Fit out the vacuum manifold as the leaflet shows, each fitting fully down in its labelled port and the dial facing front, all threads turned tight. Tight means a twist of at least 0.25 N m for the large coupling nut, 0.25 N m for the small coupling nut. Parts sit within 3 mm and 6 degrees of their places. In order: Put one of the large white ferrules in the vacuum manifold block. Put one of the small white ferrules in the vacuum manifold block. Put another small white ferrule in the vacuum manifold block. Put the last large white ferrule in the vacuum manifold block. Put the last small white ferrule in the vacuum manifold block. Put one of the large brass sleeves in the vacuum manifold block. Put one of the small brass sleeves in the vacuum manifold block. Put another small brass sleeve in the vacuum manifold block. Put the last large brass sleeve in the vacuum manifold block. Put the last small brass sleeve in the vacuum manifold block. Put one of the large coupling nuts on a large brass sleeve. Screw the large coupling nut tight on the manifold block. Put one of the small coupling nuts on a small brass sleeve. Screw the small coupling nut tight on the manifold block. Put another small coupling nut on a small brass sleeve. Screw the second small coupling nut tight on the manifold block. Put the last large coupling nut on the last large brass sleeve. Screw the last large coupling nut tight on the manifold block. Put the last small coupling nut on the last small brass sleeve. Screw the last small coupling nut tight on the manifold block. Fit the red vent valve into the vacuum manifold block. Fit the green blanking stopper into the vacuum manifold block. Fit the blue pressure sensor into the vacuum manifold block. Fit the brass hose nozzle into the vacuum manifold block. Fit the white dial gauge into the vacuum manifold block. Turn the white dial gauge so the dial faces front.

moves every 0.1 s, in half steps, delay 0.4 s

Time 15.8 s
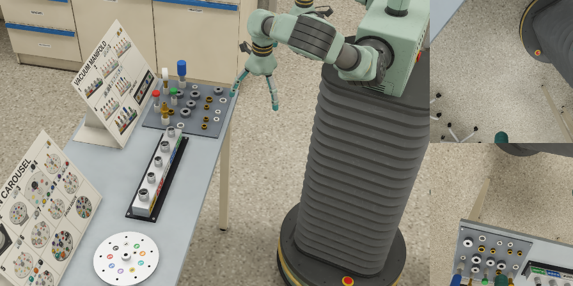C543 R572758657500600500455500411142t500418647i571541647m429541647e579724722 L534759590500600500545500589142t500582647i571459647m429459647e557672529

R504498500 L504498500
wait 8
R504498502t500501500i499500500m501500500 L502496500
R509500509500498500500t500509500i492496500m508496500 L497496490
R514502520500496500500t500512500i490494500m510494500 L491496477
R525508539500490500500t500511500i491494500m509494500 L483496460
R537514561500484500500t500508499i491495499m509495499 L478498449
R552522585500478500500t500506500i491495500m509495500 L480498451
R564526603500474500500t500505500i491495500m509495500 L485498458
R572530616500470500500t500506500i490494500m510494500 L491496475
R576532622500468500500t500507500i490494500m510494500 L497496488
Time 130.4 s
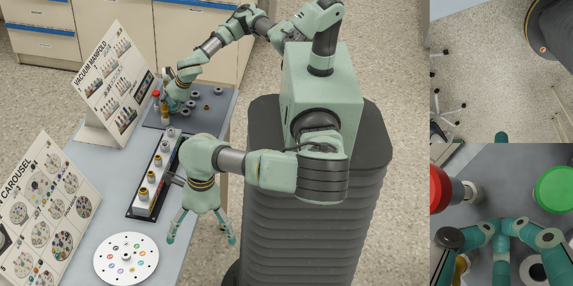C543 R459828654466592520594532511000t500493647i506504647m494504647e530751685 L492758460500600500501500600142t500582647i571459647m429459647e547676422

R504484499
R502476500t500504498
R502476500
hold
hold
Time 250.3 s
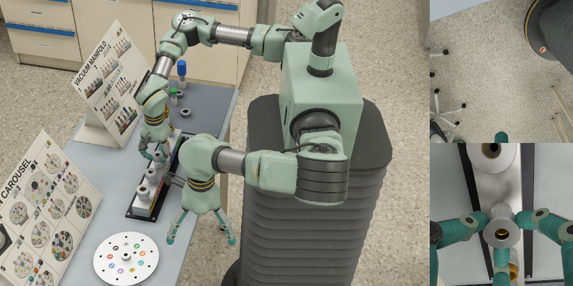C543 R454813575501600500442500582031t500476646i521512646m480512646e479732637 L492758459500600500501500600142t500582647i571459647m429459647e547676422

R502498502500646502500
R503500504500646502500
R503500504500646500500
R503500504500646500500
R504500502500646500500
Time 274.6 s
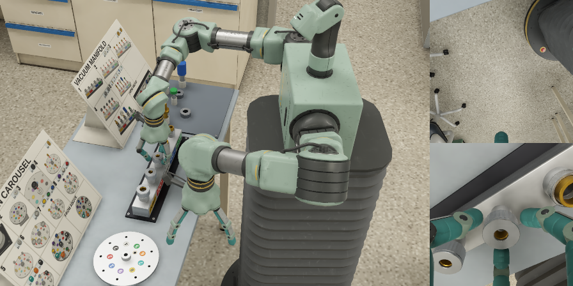C543 R454814575500600500594500534043t500471646i526515647m474515646e480738638 L492758459500600500501500600142t500582647i571459647m429459647e547676422

R502498502498356500500
R504498502498356500500
R504498502498356500500
R504496500500356500500
R502496502500356500500
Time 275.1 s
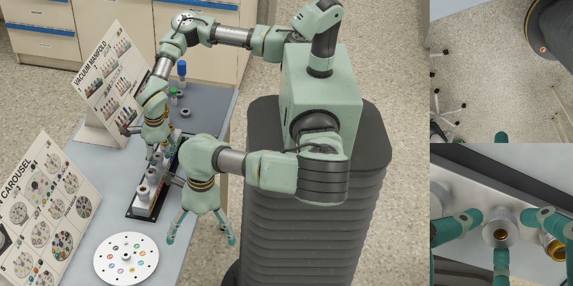C543 R454814575500600500524500597043t500471646i526515647m474515646e479731636 L492758459500600500501500600142t500582647i571459647m429459647e547676422

R502496502500356500500t500503500i497498500m503498500
R502498502498356500500t500504500i496497500m504498500
R502498502498364500500t500504500m504498500
R502498502500400500500t500504500i496497500m504498500
R502498502500442500500t500504500i496498500m504498500
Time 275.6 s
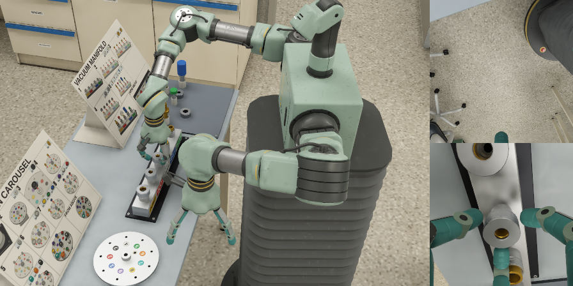C543 R454814575500600500440500580043t500471646i526515647m474515646e478726634 L492758459500600500501500600142t500582647i571459647m429459647e547676422

Rt500499500i499500500m504497500
Rt500508497i490494495m510494495
Rt500516493i481488489m519489489
Ri481487489m519490489
hold
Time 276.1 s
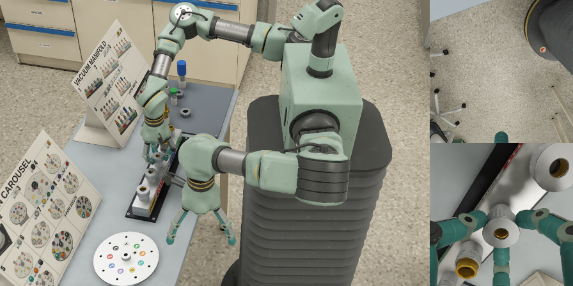C543 R454814575500600500401500512033t500475647i521513647m479512647e478722633 L492758459500600500501500600142t500582647i571459647m429459647e547676422

hold
R504496500500544500500m518490491
R504496500500586500500
R504496500500622500500
R502496500500636502500t500517492i478487488m520488489
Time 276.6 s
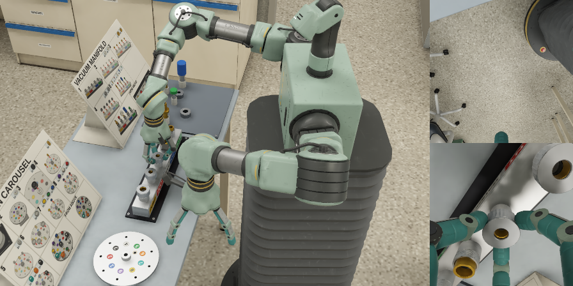C543 R454814575501600500400501510030t500476646i520512646m481511646e478722633 L492758459500600500501500600142t500582647i571459647m429459647e547676422

R502496500500642502500t500519491i475486486m522486487
R502496500500644502500t500515494i481489490m517489491
R502496502500644500500
R502496502500644500500t500517493i478487488m519487489
R502496502500644500500t500519491i475486486m522486487
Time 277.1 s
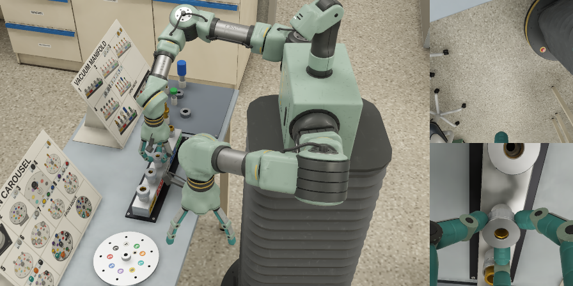C543 R454814575501600500426501567030t500476646i521511646m481512646e478724634 L492758460500600500501500600142t500582647i571459647m429459647e547676422

R502496502502644500500t500515493i481489490m517489490
R502496502502646500500
R502496502502646500500
R502496502500646500500e505540507
R502496502500644500500t500517492i478488488m520487488
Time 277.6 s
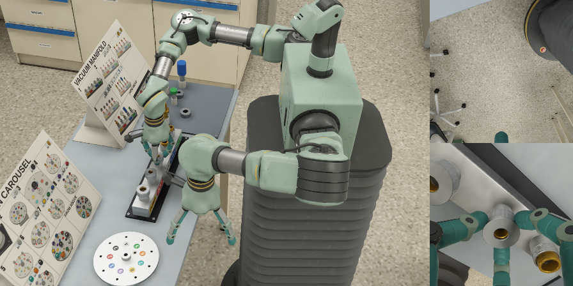C543 R454814575501600500514500599030t500476646i520511646m481512646e479730636 L492758459500600500501500600142t500582647i571459647m429459647e547676422

R502496502500644500500t500515493i481489490m517488490
R502496502502644500500t500516493i480488489m518488490
R502496502502644500500t500518492i477487487m521486488
R501496504502642500500t500517493i479487489m519487489
R501496504500624500500t500515493i481489490m517489490
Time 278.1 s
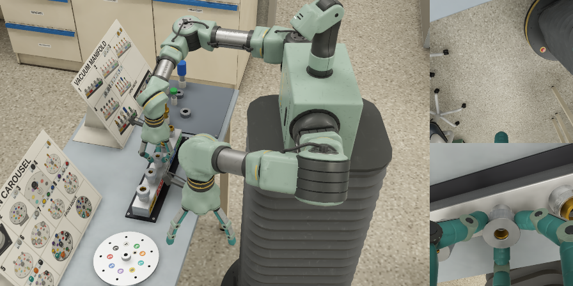C543 R454814575501600500590500543030t500476646i520511646m481512646e480736638 L492758459500600500501500600142t500582647i571459647m429459647e547676422

R501496504500604500500
R501496504500586500500t500517493i478487488m519487489
R503496504500580500500t500519491i476486485m522485486
R503496504500576500500t500521490i473485483m524483484
R504496502500576500500
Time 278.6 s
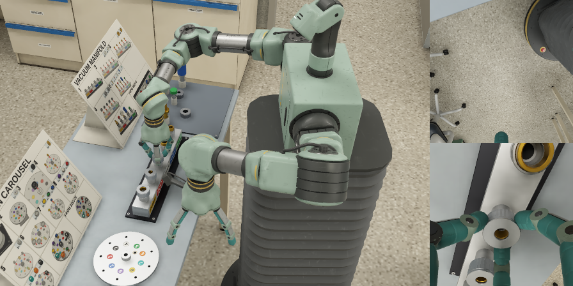C543 R454814575500600500592500460030t500477646i520511646m481512646e481743639 L492759459500600500501500600142t500582647i571459647m429459647e547676422

R504496502500574500500m523482484
R504496502500576500500
R504496502500576500500i471488484m522480485
R504496502500574500500
R504496502500560500500i470490484m520478485
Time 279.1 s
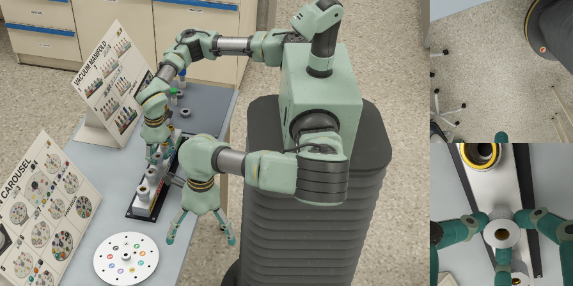C543 R453814575500600500552500415029t500477646i521510646m482513646e482748639 L492758459500600500501500600142t500582647i571459647m429459647e547676422

R504496502500546500500i469492483m519477485
R504496502500534500500m518475485
R504498502500496500500i468494484m517474485
hold
Ri468495483m517473484
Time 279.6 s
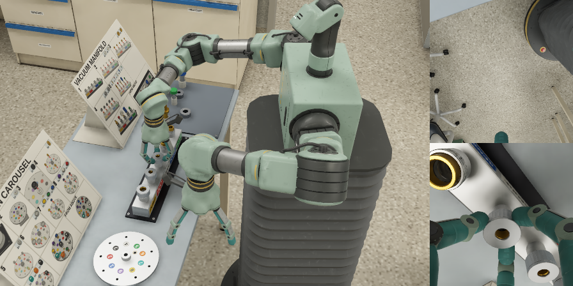C543 R453814575500600500511500401030t500477646i523507646m484516645e483752639 L492758459500600500501500600142t500582647i571459647m429459647e547676422

hold
hold
Rt501516493i477492489m517481488
Rt500505498i491498497m506493497
Rt500499500i501500500m499500500
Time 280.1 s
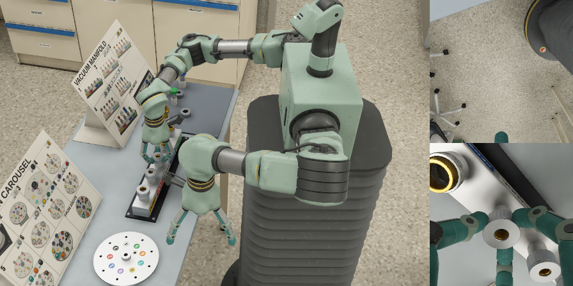C543 R454814575500600500507500400029t500477646i522508646m483515646e483752639 L492758459500600500501500600142t500582647i571459647m429459647e547676422

R502498502t500498500i501501500m498501500
Rt500497500i502502500m497501500
Rt500496500i503503500m497501500
Rt500495500i504505500m493500500
Ri503505500
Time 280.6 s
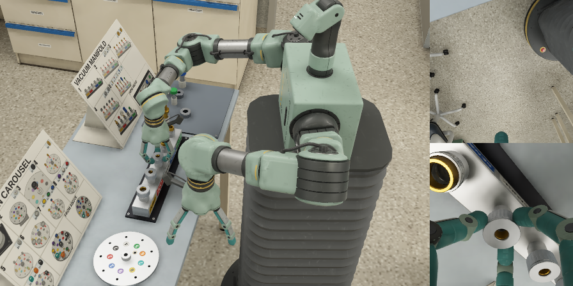C543 R454814575500600500508500400032t500476646i523508646m482516646e483752639 L492758459500600500501500600142t500582647i571459647m429459647e547676422

Ri501504500m495499500
hold
hold
R502496502
R502494502
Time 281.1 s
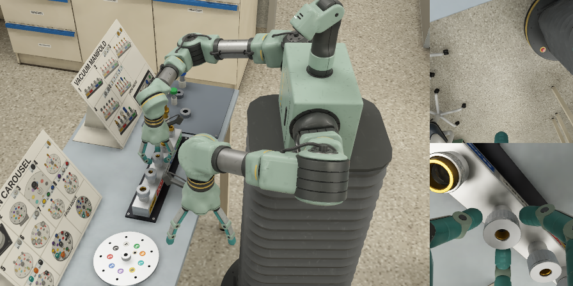C543 R454814575500600500507500400044t500470646i527514646m475517646e483752639 L492758459500600500501500600142t500582647i571459647m429459647e547676422

R502480502
R503464504500496500500t500498500i502501500m498501500
R506450515500488500500
R510444531500478500500
R515446556500470500500
R520456581500462500500
R526466602500456500500
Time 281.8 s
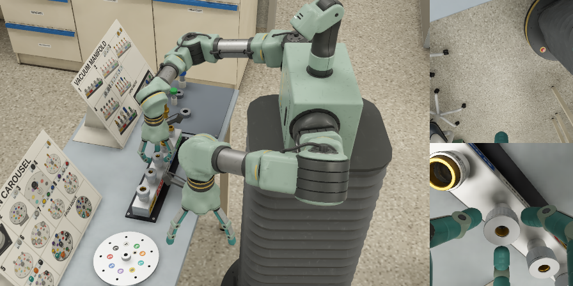C543 R453812575500600500507500400046t500469646i527515646m473516646e483751639 L492758459500600500501500600142t500582647i571459647m429459647e547676422

R527476612500452500500
R530484617498452500500
R530488619500450500500
R530492619500450500500
R530494619500450500500
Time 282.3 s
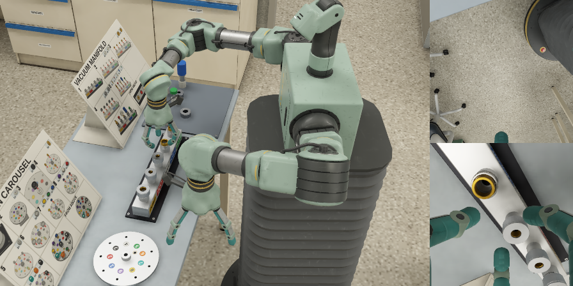C543 R456803586500600500527500404049t500468646i529516646m471517646e487743650 L492758459500600500501500600142t500582647i571459647m429459647e547676422

R530498619500452500500
R530500619500452500500
R530504619500450500500
R530510619500450500500
R530518617500450500500
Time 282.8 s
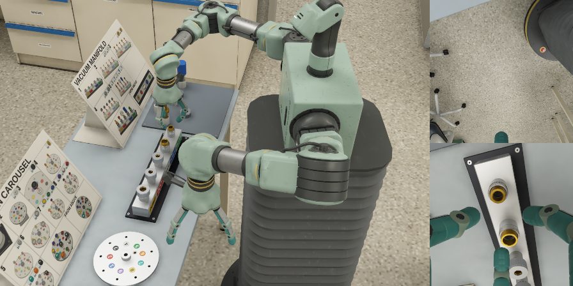C543 R461801607500600500555500417049t500468646i529516646m471517646e500737668 L492758460500600500501500600142t500582647i571459647m429459647e547676422

R528526614500452500500
R527540606502452500500
R525554594502452500500
R521566573502456500500
R516572554500460500500
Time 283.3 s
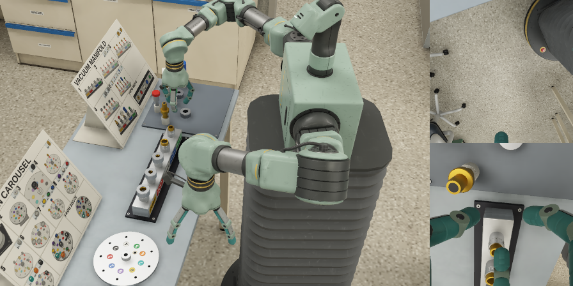C543 R467802630500600499580500440049t500468646i529516646m471517646e518734682 L492758460500600500501500600142t500582647i571459647m429459647e547676422

R510566533500468500500
R506556517500476502500
R503536506500484502500
hold
hold
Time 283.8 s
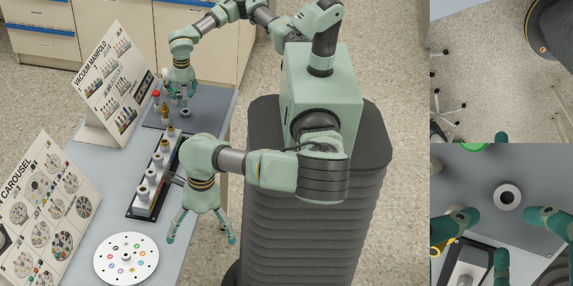C543 R471813650500600500596500470049t500468646i529516646m471517646e529736687 L492758460500600500501500600142t500582647i571459647m429459647e547676422

hold
hold
hold
hold
hold
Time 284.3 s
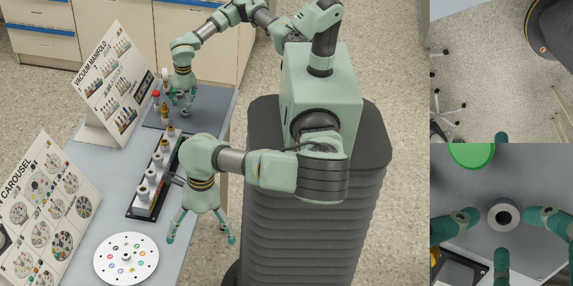C543 R472821652500600499598500482049t500468646i529516646m471517646e529739687 L492758460500600500501500600142t500582647i571459647m429459647e547676422

R500496498
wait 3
R504510499502502500500
R506522497
R508532497
R508532497502502500500
R506530499
R504526499t500503500i497499500m503498500
R504520500i496498500
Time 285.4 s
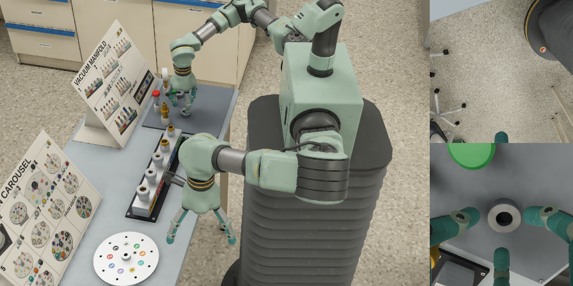C543 R472822652500600500598500481049t500468646i529516646m471517646e529739687 L492758460500600500501500600142t500582647i571459647m429459647e547676422

R502514500t500504500m503498500
Rt500503500i496498500m503498500
Rt500503500m503498500
Rt500501500i497498499m503498499
Rt500506498i491495497m509495497
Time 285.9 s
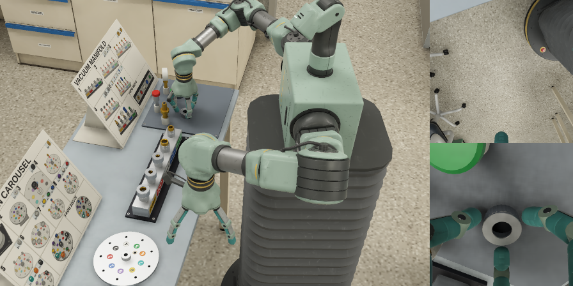C543 R473829651500600501598500480045t500470646i527515646m473516646e528742686 L492758460500600500501500600142t500582647i571459647m429459647e547676422

Rt500512496i484491493m515491494
Rt500514494i482490491m517490492
Rt500513495i484491492
Rt500512495i485492493m515492493
R502494498t500511496i487492494m514492494
R502484498500490500500t500510496m513492494
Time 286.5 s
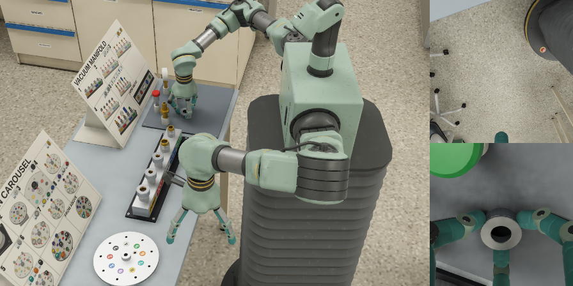C543 R473830652500600501598500480035t500474646i522512646m478513646e528743686 L492758460500600500501500600142t500582647i571459647m429459647e547676422

R502470498500480500500
R502458498500468500500
R502452496500458500500e500470504
R501450494500452500500e496472501
R499450490500450500500
R500450486500450498500
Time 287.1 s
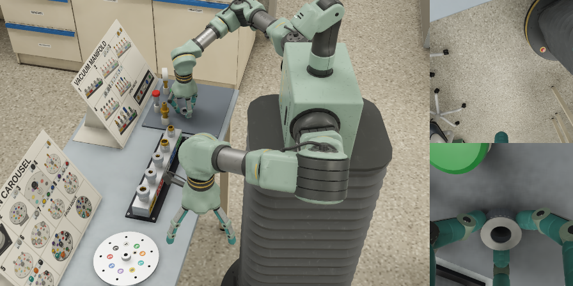C543 R473828651500600501599500484035t500474645i522512645m478513646e528742686 L492758460500600500501500600142t500582647i571459647m429459647e547676422

R500452484500450498500
R498452482500450498500
R497454477500450500500
R495456473500450500500
R493460471500450500500
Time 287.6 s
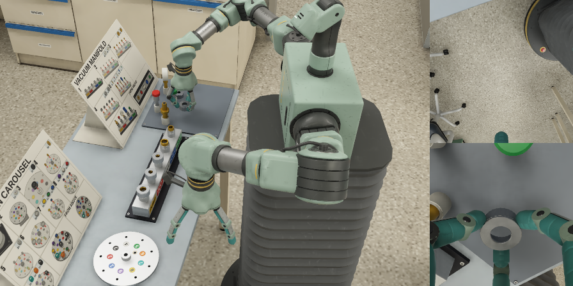C543 R473819650500600501599500515035t500474645i522512645m478513646e528737687 L492758460500600500501500600142t500582647i571459647m429459647e547676422

R494462467500450500500
R492466465500450500500
R492470463500450500500
R493472459500450500500
R493476457500450500500
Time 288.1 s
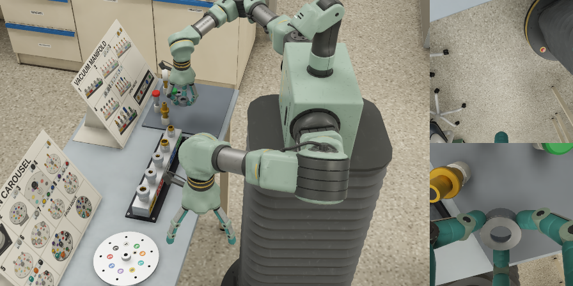C543 R472812647500600501590500544035t500474645i522512645m478513646e526733686 L492758460500600500501500600142t500582647i571459647m429459647e547676422

R493478457500450500500
R491482455500450498500
R491486455500450498500
R490488452498450500500
R489490454498450500500
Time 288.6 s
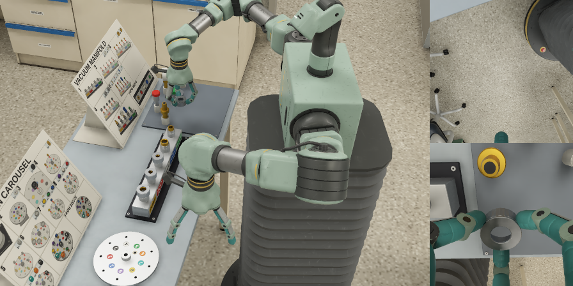C543 R470806639500600501569500572035t500474645i522512645m478513646e521731684 L492758460500600500501500600142t500582647i571459647m429459647e547676422

R489490454500450500500
R490492452500450500500
R492494453500450500500
R492496453500450500500e459490469
R492498453500450500500
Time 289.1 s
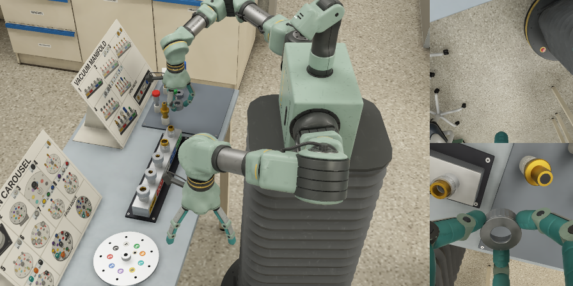C543 R467803630500600501538499593035t500474645i522512645m478513646e514729680 L492758460500600500501500600142t500582647i571459647m429459647e547676422

R490498452500450500500
R490500452498450500500i488493495m513491494
R489498454498450500500
R489498454500450500500
R491498455500450500500
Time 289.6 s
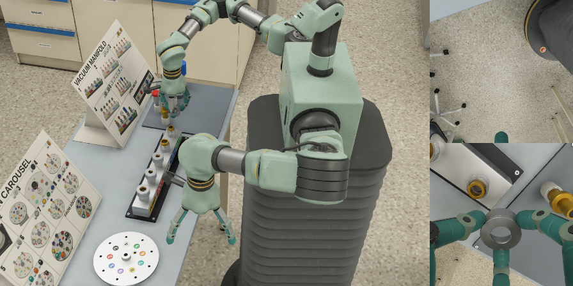C543 R465802620500600501504499600035t500474645i522512645m478513646e507727674 L492758460500600500501500600142t500582647i571459647m429459647e547675422

R492500453500450500500
R491500455500450500500
R492502453500450500500
R489502454500450500500
R491504455500450500500
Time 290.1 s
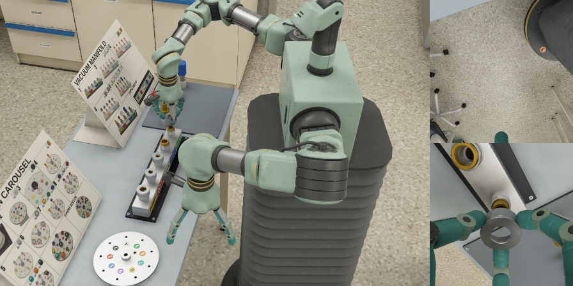C543 R462803611500600501470499595035t500474645i522512646m478513646e500726668 L492758460500600500501500600142t500582647i571459647m429459647e546675422

R491506455500450500500
R491508455498450500500
R491512459498452500500
R494518467498456500500
R497524475500464502500
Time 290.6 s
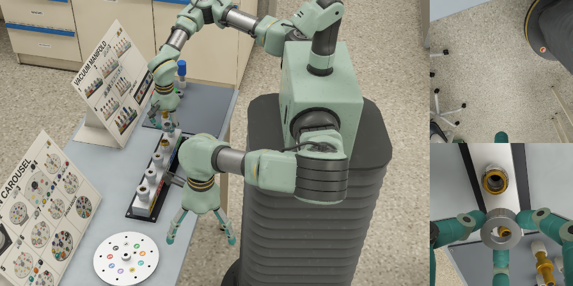C543 R460804602500600501439499580035t500474645i522512646m478513646e493725660 L492758460500600500501500600142t500582647i571459647m429459647e547675422

R499520488500476502500
R501510494
hold
hold
hold
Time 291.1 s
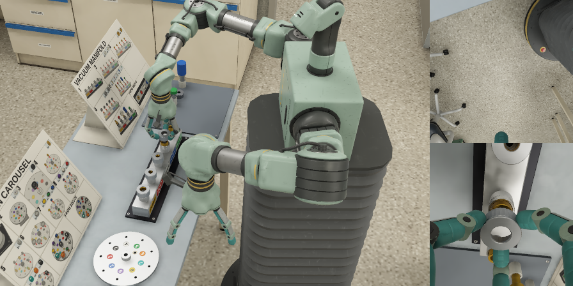C543 R458807594500600500418500557035t500474645i522512646m478513646e488726654 L492758459500600500501500600142t500582647i571459647m429459647e547675422

hold
hold
R502498502
R503498504
hold
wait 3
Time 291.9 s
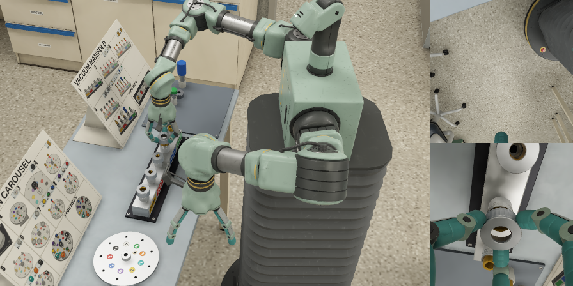C543 R458809593500600500415500552035t500474645i522512646m478513646e487726653 L492758460500600500501500600142t500582647i571459647m429459647e547675422

R502504500t500511496i489492495
R502510500
R502516500
R502516502
R502514502
R502510502
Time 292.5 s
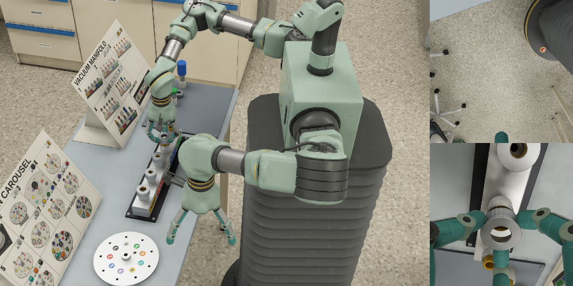C543 R458809593500600500415499552035t500474646i522512646m478513646e488727653 L492758460500600500501500600142t500582647i571459647m429459647e547675422

R502506502
R502502502500500500500m512492495
R502500502
hold
Ri489493496
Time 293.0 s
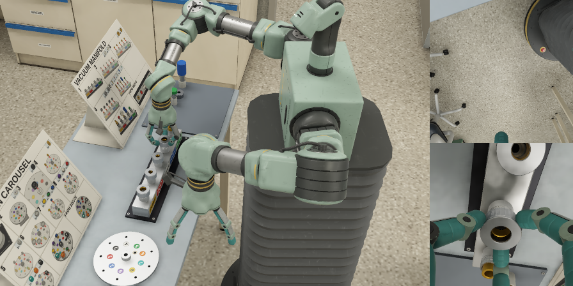C543 R458812593500600500415500552035t500474646i522512646m478512646e487729653 L492758460500600500501500600142t500582647i571459647m429459647e547675422

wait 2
R502500502500544500500
R502500502500586500500t500510496m511492495
R502500502500622500500
R502500502500638500500i490494496m510492495
R502500502500644500500
R502500500500644500500
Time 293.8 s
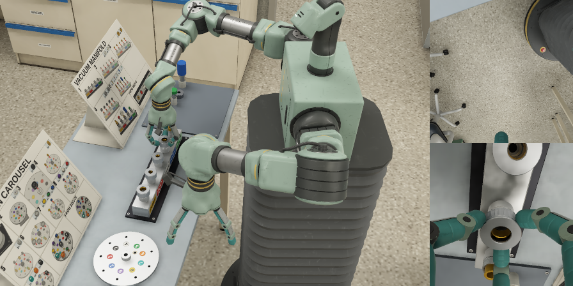C543 R458813593500600500420500560035t500474646i522512646m478513646e487729653 L492758459500600500501500600142t500582647i571459647m429459647e547675422

R502500500500644502500
R502500500502644502500i489494496m511491495
R502500500502646500500
R502500502500646500500
R502500502500644500500
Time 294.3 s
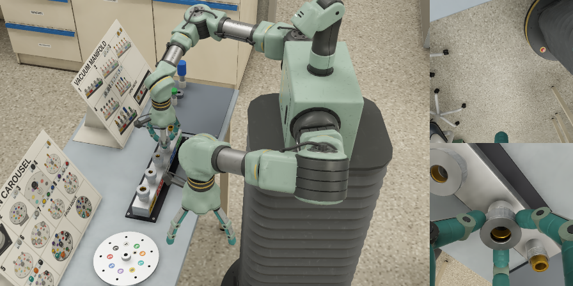C543 R458813593501600500500500600035t500474645i522512646m478513646e489735654 L492758460500600500501500600142t500582647i571459647m429459647e546675422

R502500502500644502500
R502500500500644500500
R502500502500644500500
R502500502500646500500
R502500502500646500500
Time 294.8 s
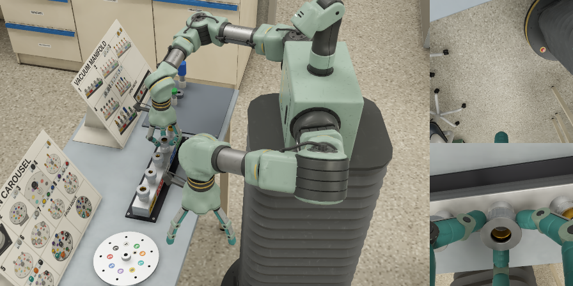C543 R458813593500600500583500556035t500474645i522512646m477513646e490742655 L492758460500600500501500600142t500582647i571459647m429459647e546675422

R502500500500646502500
R502500500502644502500
R502500502502644500500e511552489
R500500502500644500500e507540489
R500500502500644500500e507530493
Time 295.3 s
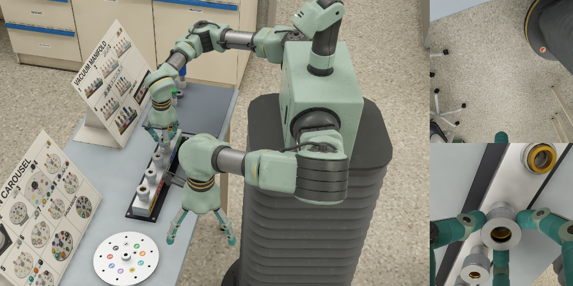C543 R458813593500600500592500462035t500474645i522512646m477513646e492749655 L492758459500600500501500600142t500582647i571459647m429459647e546675422

R502500502500644502500e503514494
R502500502500644502500e500506496
R502500502500638502500
R502500502500602500500
hold
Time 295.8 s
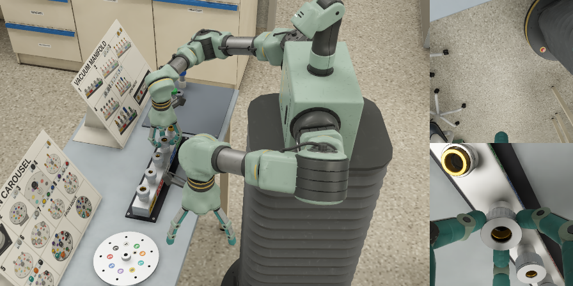C543 R458813593500600500520500402035t500474645i522512646m478513646e494757654 L492758459500600500501500600142t500582647i571459647m429459647e546675422

hold
hold
hold
hold
R502498502t500507497i491495496m508493496
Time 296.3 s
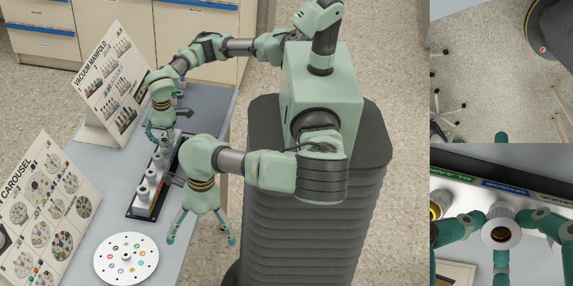C543 R458813593500600500450500413035t500474645i522512646m478513646e495759653 L492758459500600500501500600142t500582647i571459647m429459647e546675422

R502496502500490500500t500502499i497498499m503498499
R502496502500454500500t500499500i501500500m499500500
R502496502500414500500t500498500i502501500m498501500
R502496502500382500500t500498500i503501500m498502500
R504496502500366500500t500498500
R504496500500360500500t500499500m499501500
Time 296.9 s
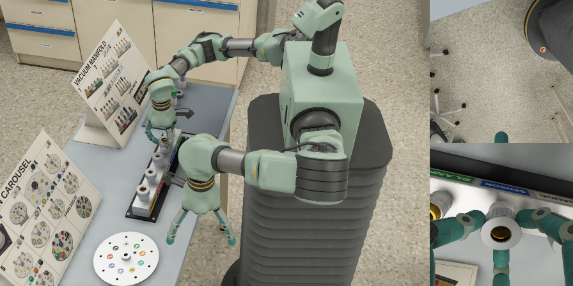C543 R458813593500600500449500414036t500473645i523512646m478513646e494759653 L492758459500600500501500600142t500582647i571459647m429459647e546675422

R504496500500358500500i501501500
R502498500498358500500t500499500i502502500m498501500
R502498502498358500500t500498501
R502498502500360500500m498501501
R502496502500358500500
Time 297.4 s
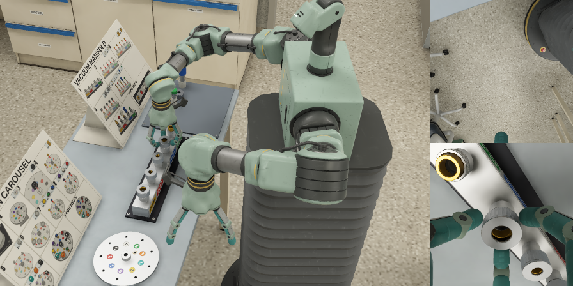C543 R458813593500600501529501404042t500471646i526514646m475515646e493753654 L492758460500600500501500600142t500582647i571459647m429459647e546675422

R502496502500358500500
R502498502500358498500
R502498502500358500500
R502498500500358500500
R502496500498358500500
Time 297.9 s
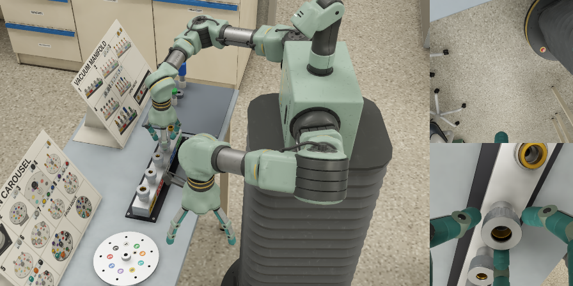C543 R458813593500600500595500469047t500469646i528516646m473516647e491745655 L492758460500600500501500600142t500582647i571459647m429459647e546675422

R504498500500358500500
R504498502500358500500
R502498502500358500500
R502498502500358498500
R502498500500358498500
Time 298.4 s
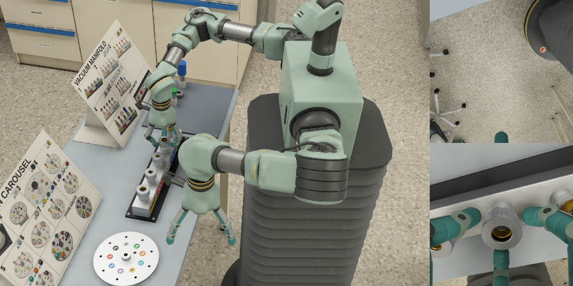C543 R458813593500600500579500561047t500469646i528516646m473516647e489738654 L492758460500600500501500600142t500582647i571459647m429459647e546675422

R502496502500358500500
R502496502498358500500
R502496502498358500500
R502498500500358500500
R502498500500358500500
